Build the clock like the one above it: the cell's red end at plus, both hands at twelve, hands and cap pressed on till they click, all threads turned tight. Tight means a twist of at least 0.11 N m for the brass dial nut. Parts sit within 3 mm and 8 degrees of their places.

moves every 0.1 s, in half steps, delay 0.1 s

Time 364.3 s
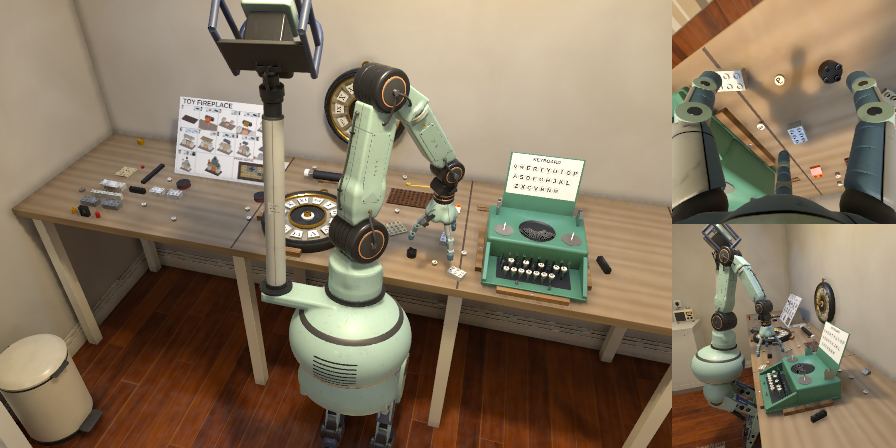C537 R573748558500600500472500596136t500423647i566538647m435538647e525616537

R500518500t500509499i491495499m510495499
R500516500t500506499i491495499m509495499
R500508500t500506500i490494500m510494500
Rt500506500i490494500m511493500
Rt500507500i489494500m511493500
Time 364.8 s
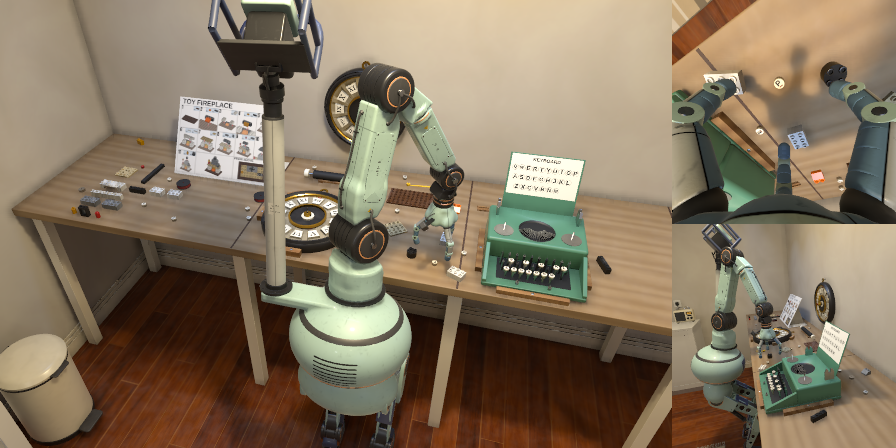C537 R573751558500600500472500596108t500435647i553531646m448530646e527617538

Rt500508500i490494500m511494500
Rt500508500i490494500m511494497
Rt500508500i489494495m511494493
Rt500509500i490494492m510494490
Rt500509500i488493487m511494489
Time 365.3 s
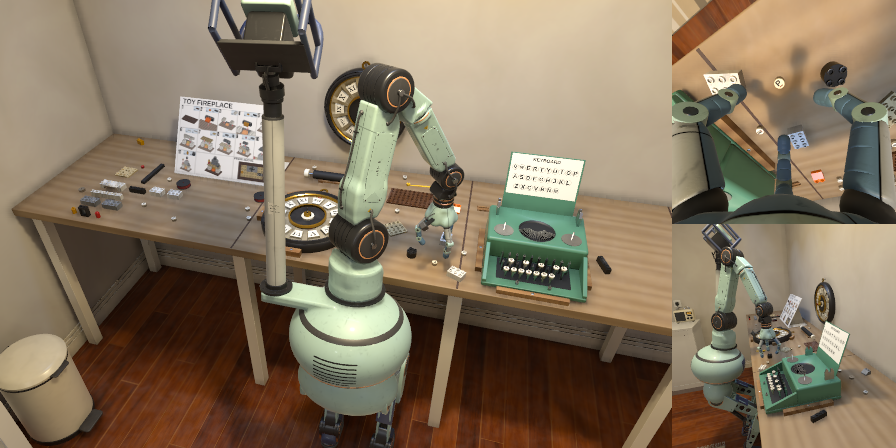C537 R573751558500600500472500596074t500447647i537521644m465520642e527617538

Rt500510497i490494490m510494492 B499503500
Rt500512492i490494494m508495496 B499508500
Rt500512489i497498497m502499498 B499514500
Rt500512488i496498499m503498499 B498520500
Rt500511493m502499500 B497525500
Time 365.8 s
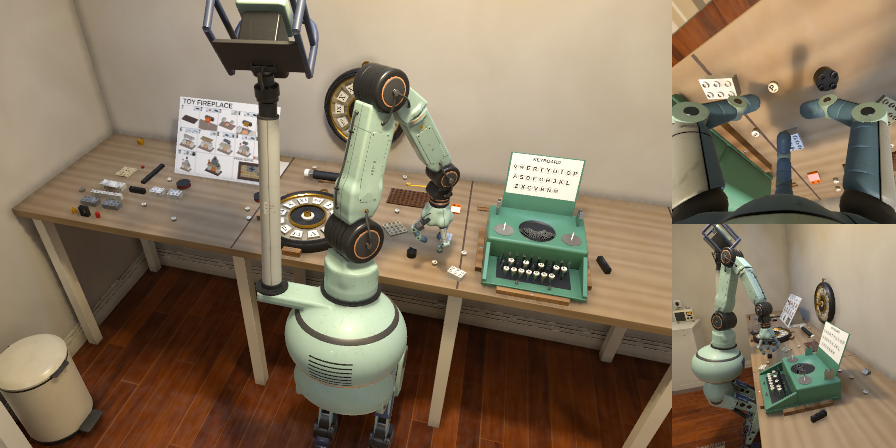C537 R569751559500600500472500596044t500464638i524514633m476514633e524617539

Rt500508496 B497529500
Rt500502501i498499499m502499499 B497532500
Ri492495496m508496496 B497534500
Rt500499500i499500500m500501500 B497536500
Rt500504498i500500501m500500501 B497536500
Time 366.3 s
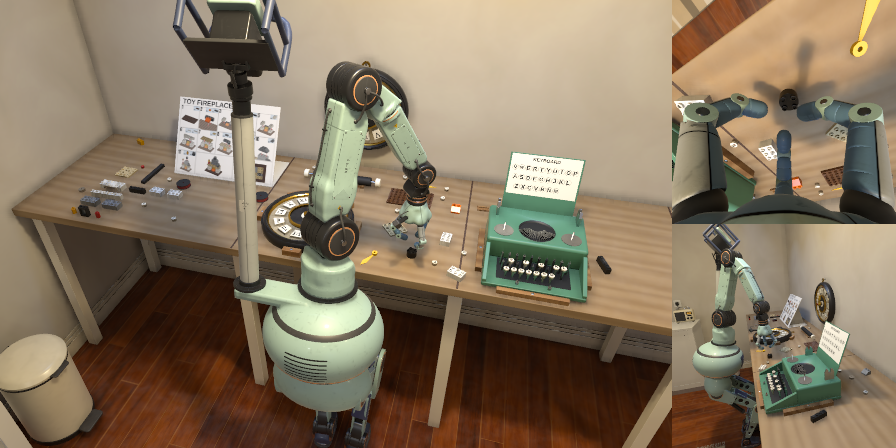C537 R551751562500600500472500596030t500471634i518510630m482511630e505617542

Ri504502502m496502502 B497535500
Rt500503499i502501501 B497533500
B497531500
B497527500
B498524500
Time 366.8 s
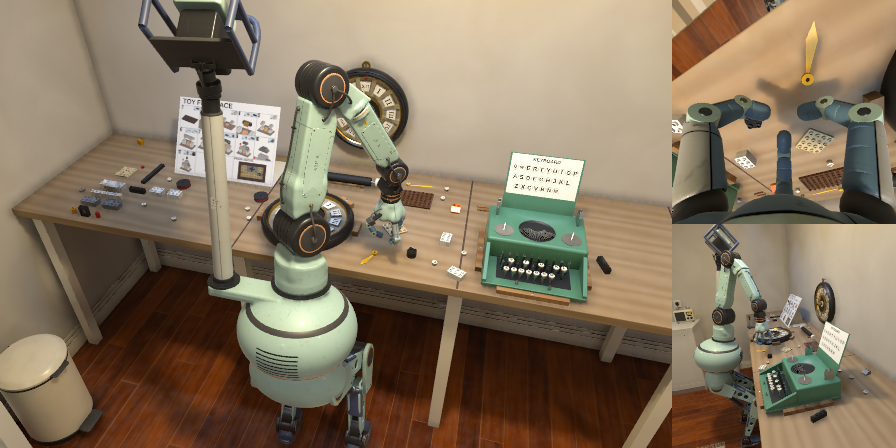C537 R535751565500600500472500596033t500475632i521512632m479513632e490617545

B498519500
B499513500
B499507500
hold
hold
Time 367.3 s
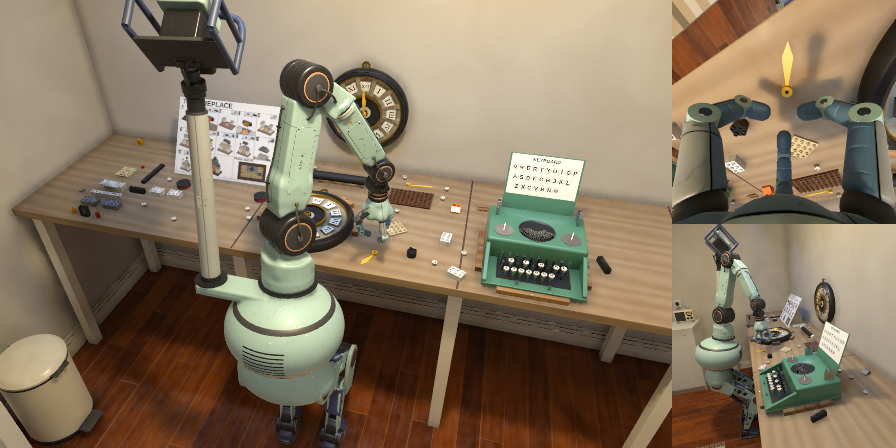C537 R527751567500600500472500596033t500475632i521512632m478513632e481617547

hold
hold
hold
R496508502
R493518502
R492528503
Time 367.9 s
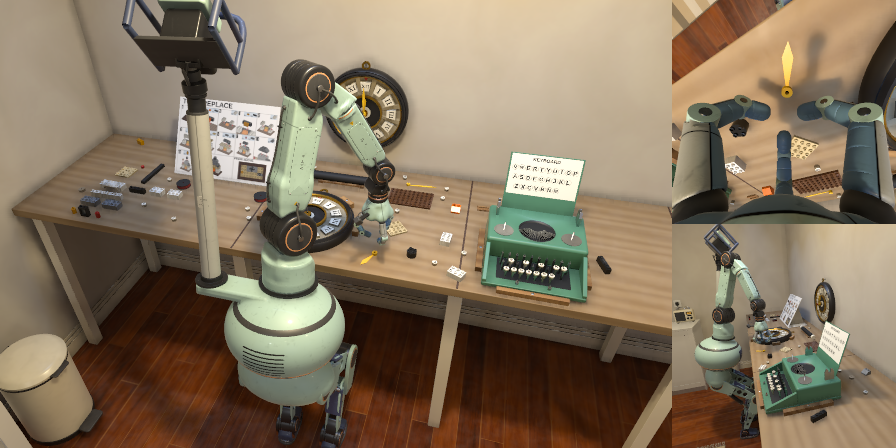C537 R526752567500600500472500596033t500475632i521512632m478513632e482617548

R494532503
R496528502
R499518501
R500508500
hold
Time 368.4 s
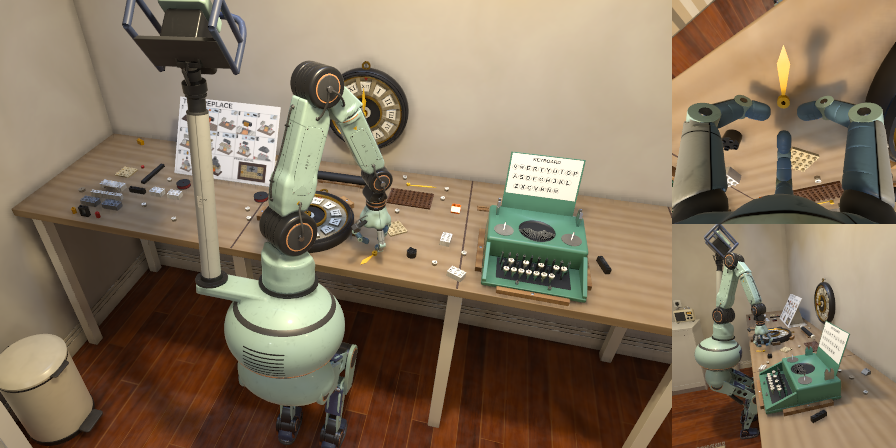C537 R526758567500600500472500596033t500475632i521512632m478513632e487619551

hold
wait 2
R500508500t500501500i499499500m501499500
R500520500t500503499i496498498m504497498
R501532501500502497500t500501500i499500500m501499500
R501538501t500503499i497498498m503498498
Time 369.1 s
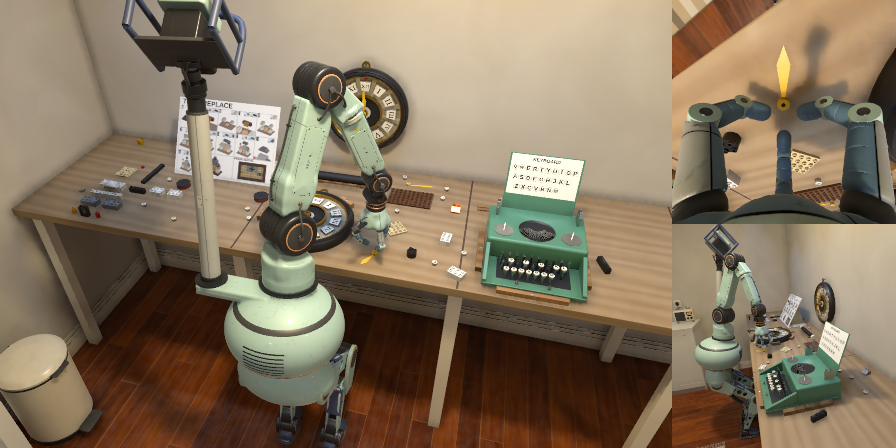C537 R526760567500600500472500596031t500476632i520512632m479512632e489620552

R500534500t500500501i500500501m500500501
R500528500t500502500i497498499m503498499
R500520500t500501501i500500501m501500501
R500512500t500501500i498499500m502499500
Rt500499500i501501501m499501501
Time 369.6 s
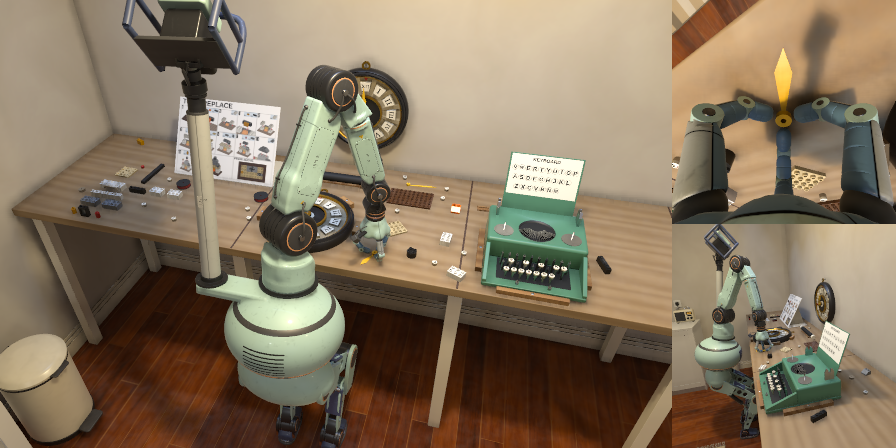C537 R526769567501600500473500596025t500479632i518510631m482510632e496625558

R500502500t500500501i501500501
Rt500504501i497498501m503498501
hold
Rt500504501m504498501
Rt500504501i497498501m504498501
